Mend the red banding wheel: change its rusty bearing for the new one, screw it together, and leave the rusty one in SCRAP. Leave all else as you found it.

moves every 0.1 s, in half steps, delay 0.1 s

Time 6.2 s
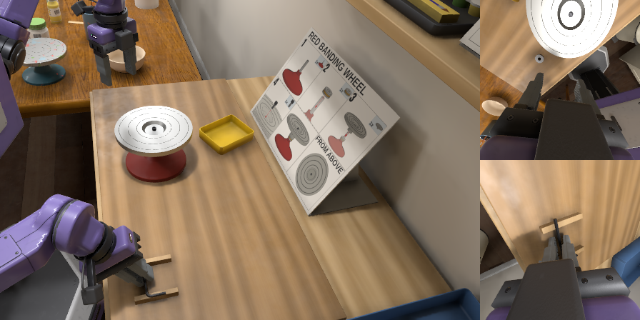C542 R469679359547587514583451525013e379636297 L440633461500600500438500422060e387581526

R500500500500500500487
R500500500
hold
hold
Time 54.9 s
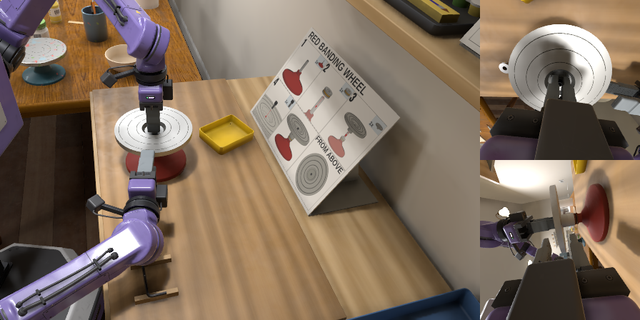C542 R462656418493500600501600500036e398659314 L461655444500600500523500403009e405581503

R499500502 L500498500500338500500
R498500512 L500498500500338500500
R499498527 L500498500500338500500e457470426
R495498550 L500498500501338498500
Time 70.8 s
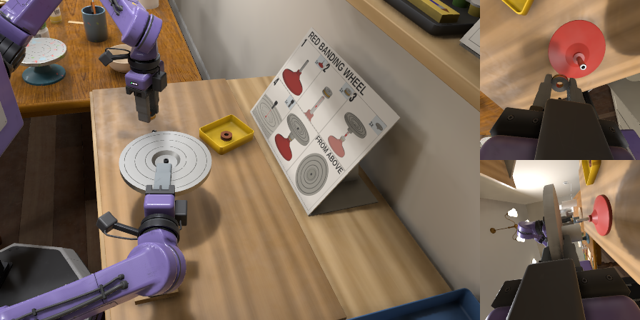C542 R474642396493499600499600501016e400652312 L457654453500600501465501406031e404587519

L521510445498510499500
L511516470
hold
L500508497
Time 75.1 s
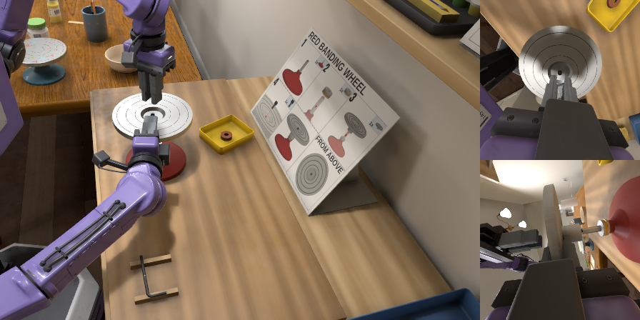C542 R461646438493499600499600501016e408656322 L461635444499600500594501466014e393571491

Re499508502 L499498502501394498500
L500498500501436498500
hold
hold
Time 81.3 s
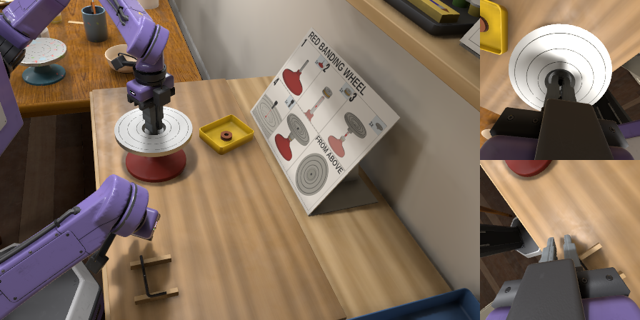C542 R462668379498587549597513482017e396642307 L461655444500600500426500433008e411588510

R505506453470476458500 L500502500500662500500
R506506451470478458500 L498502499500664500500e531564525
R506506451470478458500 L498502499500664500500
R506506451471478456500 L498502499500664500500
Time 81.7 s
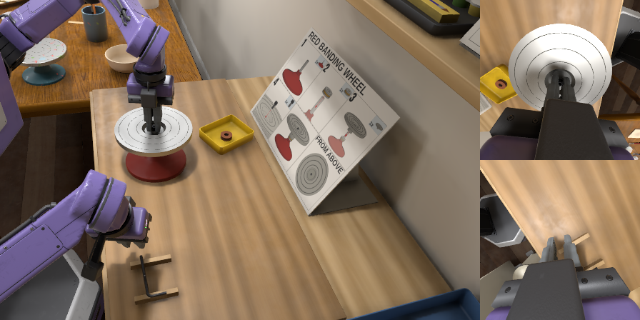C542 R463669372513593536599489493017e392641304 L461655444500600500400500509008e416597514

R506506451471476456500 L498502499500664500500e527562517
R505506453471476456500e454508478 L498502499499664502500
R507504454470476458500 L498502499499664502500
R505504455470478458500 L498502499499664502500e523562506
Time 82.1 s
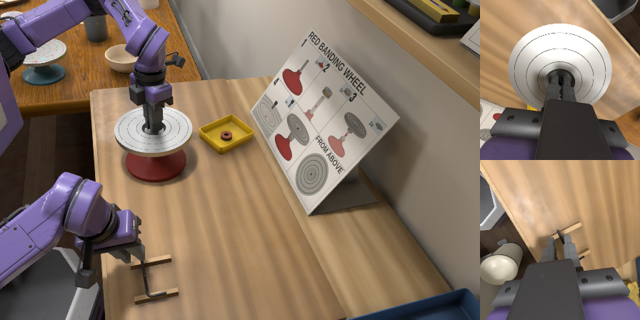C542 R464670365530592524594467509017e385642301 L461655444500600500440500580008e420606516

R504502460473480463500 L498502499500664500500
R504500467478484470500 L498502499500664500500e520564501
R502500478 L498502499500662500500
R502498488493494489500 L498502499499662502500e518568499
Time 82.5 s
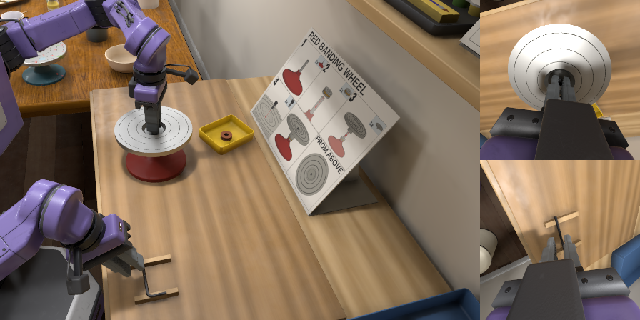C542 R464670359545588516585452523017e378643298 L461655444500600500520500598008e423614517

L498502499499664502500
L498502499499664502500
L500502500500664500500e516562487
L500502500498656499510
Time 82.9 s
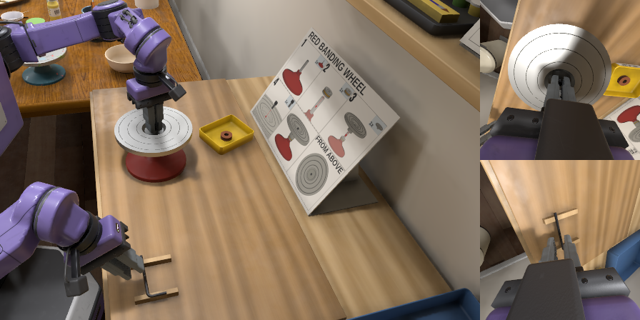C542 R465670358548587515583450526017e376642297 L461655444500600500586500551008e426623516

L500502500498618499505
L500502500500564500500
L499502502500486500500
L500500500500418500500e495472506
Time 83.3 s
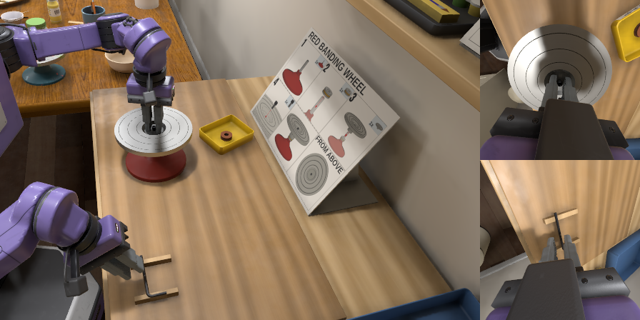C542 R465670358548587515583450526017e376642297 L461655444500600500600500495013e427630515

L500500500500372500500
L500498500499348502500
L500498500499342502500e486446511
L502498501500338500500
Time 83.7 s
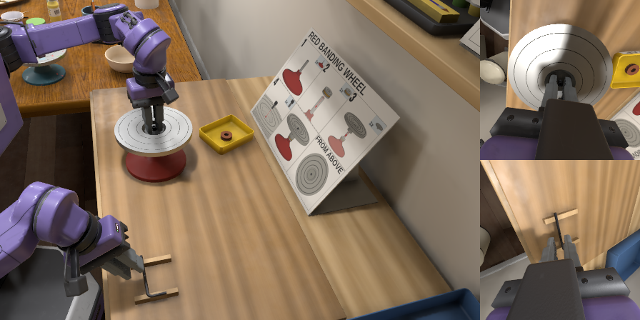C542 R465670358548587515583450526017e376642297 L461655444500600500585500553013e426625516

L500500503500338500500
L500500503500338500500e481442505
L499500502500338500500
L500498500500338500500e480446499
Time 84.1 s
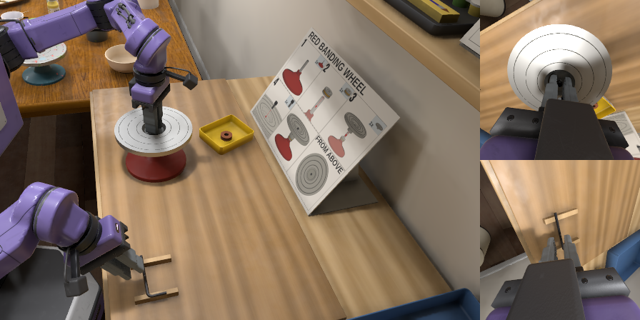C542 R464670358548587515583450526017e376642297 L461655444500600500518500598013e424616517

L500498500500338500500
L500498500500338500500
L500498500500338500500e475444493
L500498500500338500500
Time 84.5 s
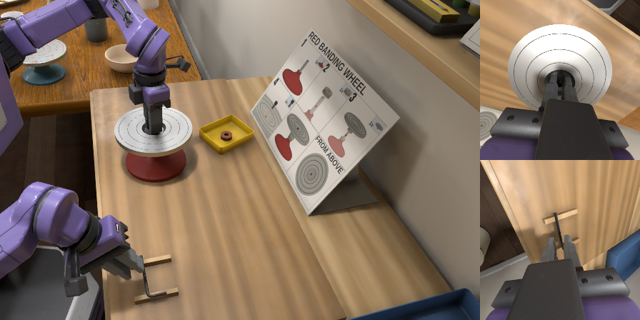C542 R465670358548587515583450526017e376642297 L461655444500600500439500579013e420608517

L500498500500338500500e474446487
L500500500500338500500
L500500500500338500500e471444482
L500500500500338500500
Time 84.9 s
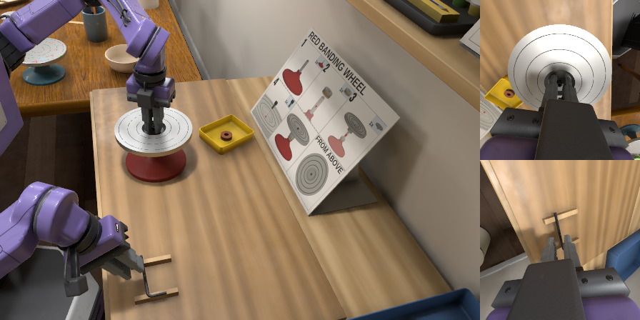C542 R465670358548587515583450526017e376642297 L461655444500600500400500508013e417599515

L500498500500338500500e469446475
L502498501500338500500
L502498501500338500500
L500500503500338500500e463446463
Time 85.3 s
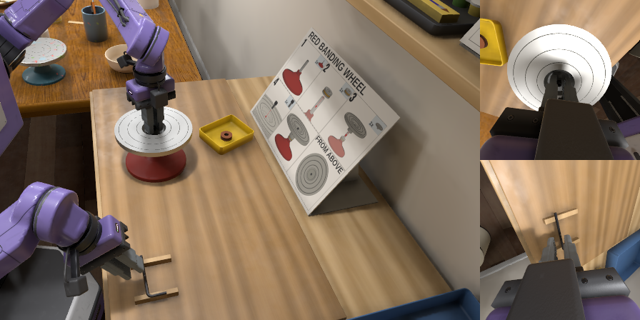C542 R465670358548587515583450526017e376642297 L461655444500600500428500431013e412591511

L500498500500338500500
L500498500498338499500
L500498500500338500500e459452449
L500498500500338500500
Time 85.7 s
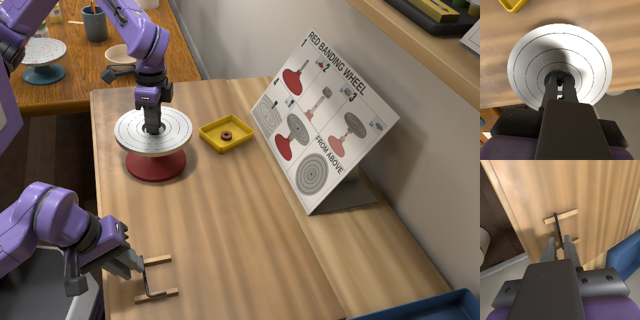C542 R465670358548587515583450526017e376642297 L461655444500600500503500400013e406582504

L499500502500338500500
L502500501500346500500e459464439
L502498501498384499500
hold
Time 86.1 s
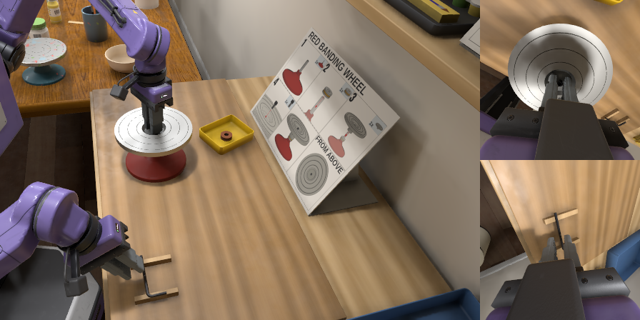C542 R464670358548587515583450526017e376642297 L461655444500600500575500434013e400576495

hold
L500500500500490500500
hold
hold
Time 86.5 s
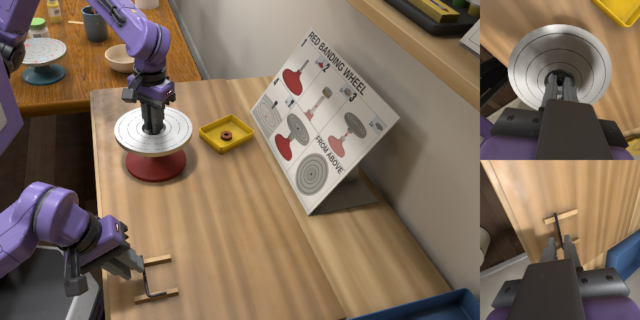C542 R465670358548587515583450526017e376642297 L461655444500600499587499451013e398574492

hold
L499500502500454500500
L499500502500408500500e477486458
L499500502500366500500
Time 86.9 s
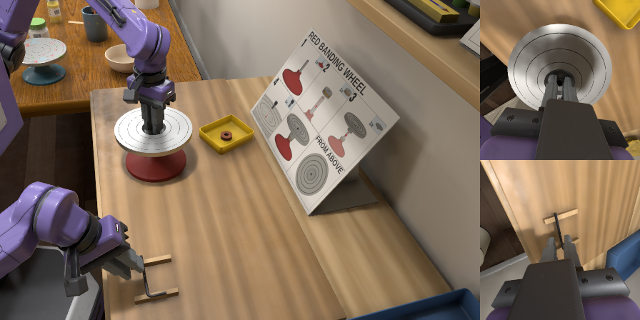C542 R465670358548587515583450526017e376642297 L461655444500600500591500459013e397574492

L500498500500356500500
L500498500500388500500
L500498500500430500500
hold
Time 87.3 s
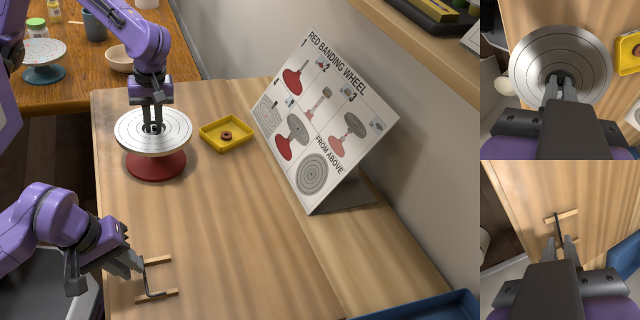C542 R464670358548587515583450526017e376642297 L461655444500600500597500524013e392571482

hold
hold
L500500500
L500500500500500500487
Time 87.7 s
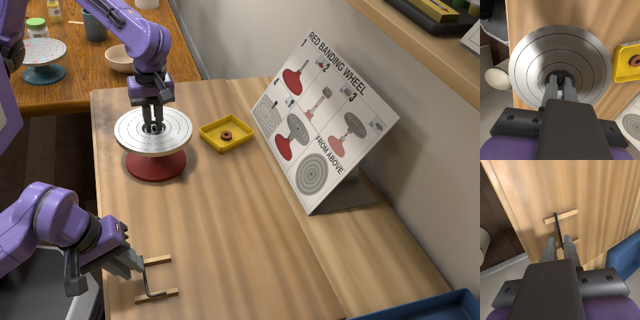C542 R465670358548587515583450526017e376642297 L461655444500600500595500532013e391571480

hold
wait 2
L498500499500508500500
L500500500500548500500e514504527
L500502500500592500500
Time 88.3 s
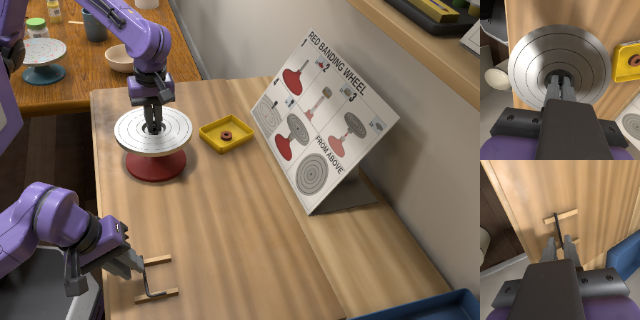C542 R465670358548587515583450526017e376642297 L461655444500600500595500531008e391571480

L500502500500632500500e536516570
L500502500500652500500
L500502500500660500500
L500502500499662502500e544532576
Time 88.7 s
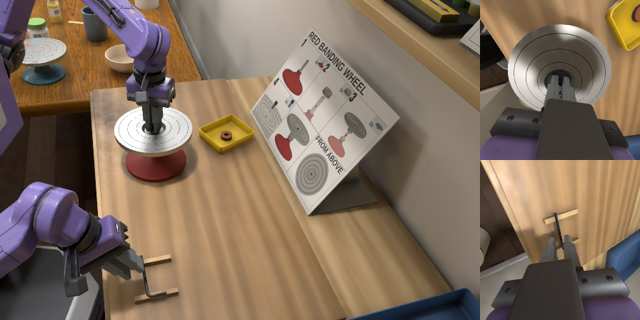C542 R464670358548587515583450526017e376642297 L461655444500600500595500469008e395572488

L500502500499662502500
L500502500499662502500e547544572
L500502500499662502500
L500502500500662500500e545552562
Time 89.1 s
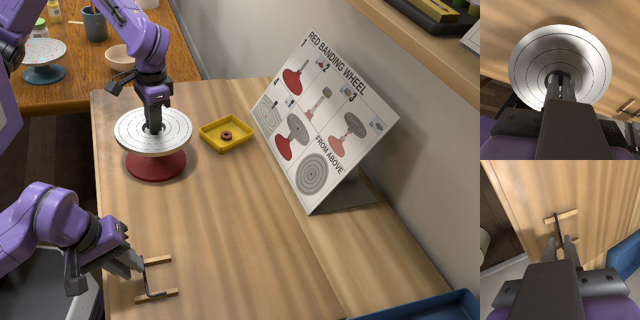C542 R465670358548587515583450526017e376642297 L461655444500600500541500409008e402577498

L500502500500662500500
L500502500500664500500
L500502500500664500500e541558548
L500502500500664500500
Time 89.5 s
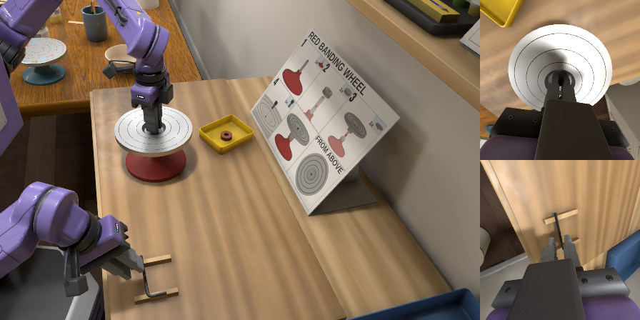C542 R465670358548587515583450526017e376642297 L461655444500600500460500408008e408584507

L500502500500662500500e538564539
L500502500500662500500
L500502500500662500500
R500500500 L500502500500662500500e531562525
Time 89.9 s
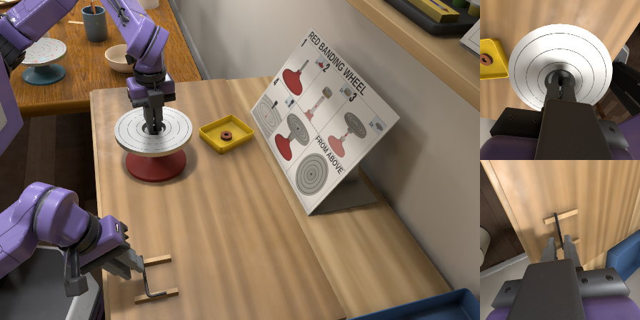C542 R465670358548587515583450526017e376642297 L461655444500600500409500459008e413593512

L500502500500664500500
L500502500500664500500
L500502500500662500500e529562515
L500502500500662500500
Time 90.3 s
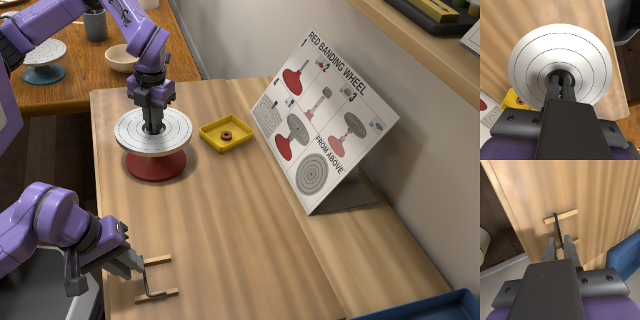C542 R465670358548587515583450526017e376642297 L461655444500600500413500550008e418601516

L500502500500662500500
L500502500500662500500e523562506
L500502500500662500500
L500502500500662500500
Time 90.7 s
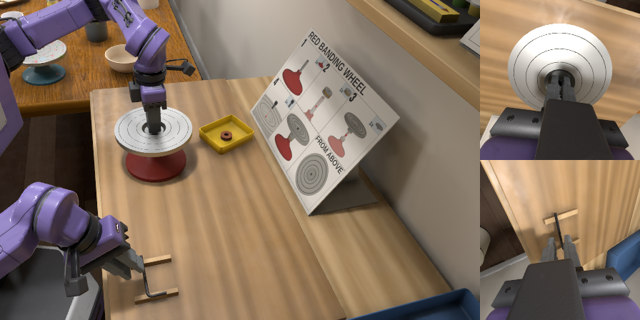C542 R465670358548587515583450526017e376642297 L461655444500600500478500598008e421610517

L500502500500662500500e521562496
L500502500500662500500
L500502500500662500500
L500502500500662500500e516568493
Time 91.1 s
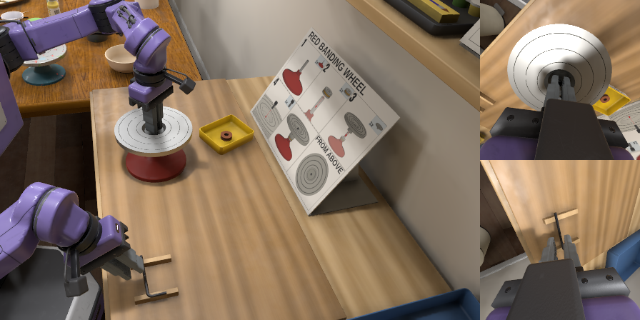C542 R465670358548587515583450526017e376642297 L461655444500600500558500581008e424619517

L500502500500664500500
L500502500500656500510
L500502500500616500505
L500502500498570499500
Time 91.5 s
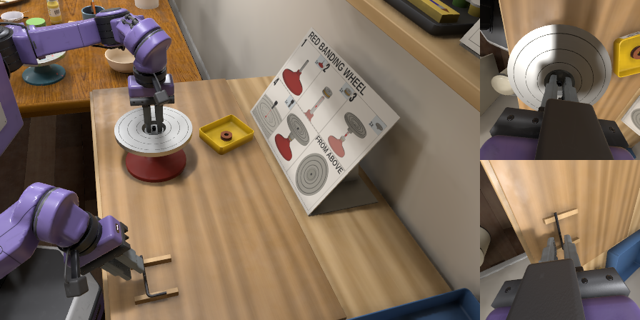C542 R465670358548587515583450526017e376642297 L461655444500600500599500512018e427628515

hold
L500500500500504500500
L500500500500456500500
L500500500499408502500e494468508
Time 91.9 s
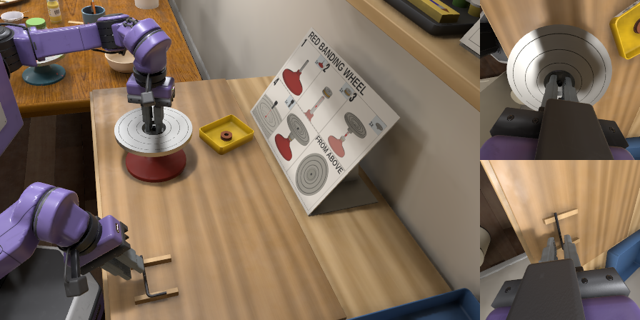C542 R465670358548587515583450526017e376642297 L461656444500600500600499493013e427631515

L500500500499368502500
L500498500499348502500e487450513
L500498500500342500500
L500498500500340500500
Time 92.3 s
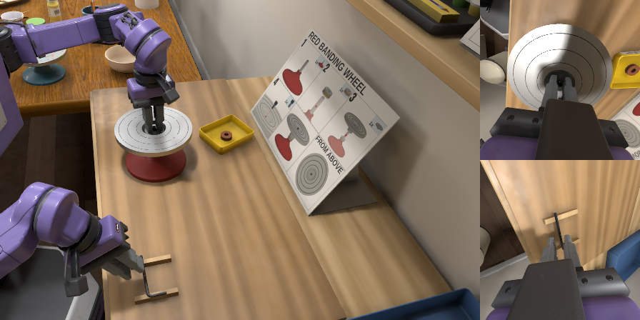C542 R465670358548587515583450526017e376642297 L461656444500600499585500553013e426625516

L500500500500338500500e482442506
L500500500500338500500
L500500500500338500500e480446502
L502498501500338500500
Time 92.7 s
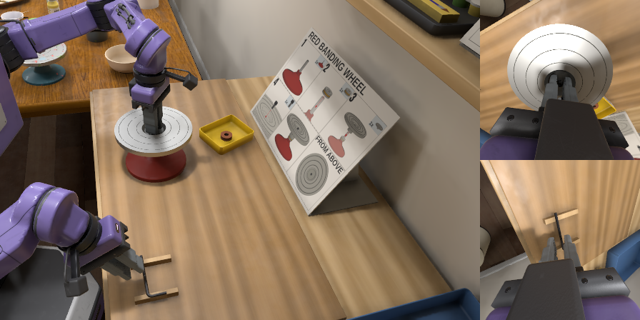C542 R464670358548587515583450526017e376642297 L461656444500600500518500598013e424616517

L500498500500338500500e478444498
L500498500500338500500
L499498502500338500500e477444494
L499500502500338500500
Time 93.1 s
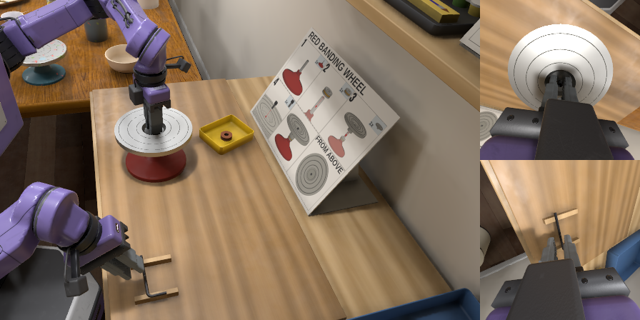C542 R465670358548587515583450526017e376642297 L461656444500600500439500579013e420608517

L500500500500338500500e474446487
L500500500500338500500
L500498500500338500500e472446480
L502498501500338500500
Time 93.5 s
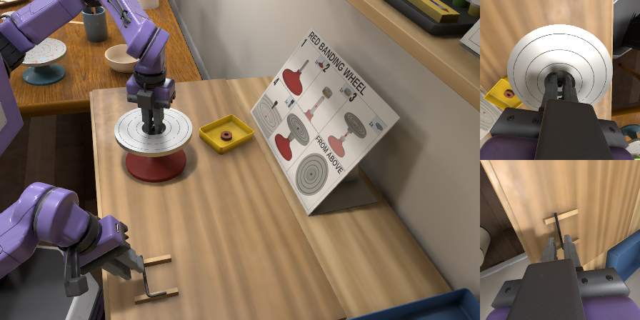C542 R465670358547587515583450526017e376642297 L461656444500600500400500508013e417599515

L500498500498338499500
L502498501498338499500e467444471
L500498500500338500500
L500498500500338500500
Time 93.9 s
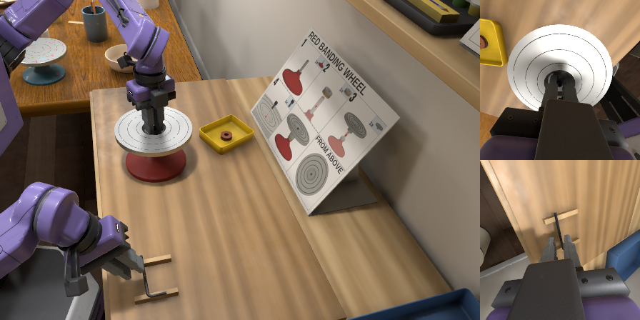C542 R465670358548587515583450526017e376642297 L461656444500600500427500431013e412590511

L500498500499338502500e463448457
L500498500500338500500
L500498503500338500500e461454450
L500500503500338500500
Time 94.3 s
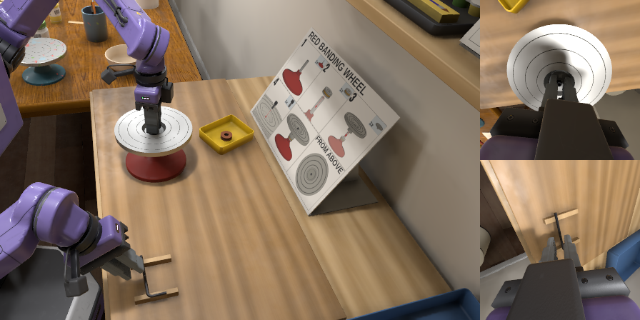C542 R465670358548587515583450526017e376642297 L461656443500600500503500400013e406582505

L502500501500338500500
L500500500498338499500e458462435
L500498500498338499500
L500498500500338500500
